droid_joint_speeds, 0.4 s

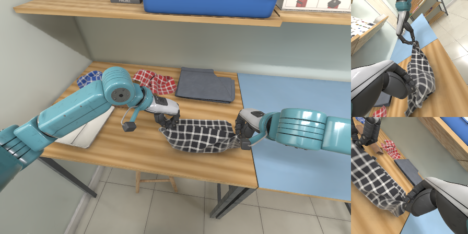R joints 87 50 -94 128 36 -72 76, 479 -152 912, 8 0 -100, 98 20 8, 0, tips 16 41 123, 21 56 125, 5 57 125. L joints 56 37 -51 114 60 -71 -4, 479 86 913, 9 0 -100, -46 89 -4, 0, tips 13 -43 123, 20 -55 125, 4 -53 124. Torso joints 278. Base. Head 9 49. Camera 157 12 1330, 65 10 -75, 15 -99 0

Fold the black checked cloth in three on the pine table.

[-0.19, 0.03, -0.07, 0.15, -0.15, -0.06, 0.13, 1.00, 0.000, 0.000, 0.000, 0.000, 0.000, 0.000, 0.000, 0.000, 0.000, -0.21, 0.08, -0.06, 0.17, -0.08, 0.06, 0.09, 1.00, 0.000, 0.000, 0.000, 0.000, 0.000, 0.000, 0.000, 0.000, 0.000, 0.000, 0.000, 0.000, 0.000, 0.00, 0.00]
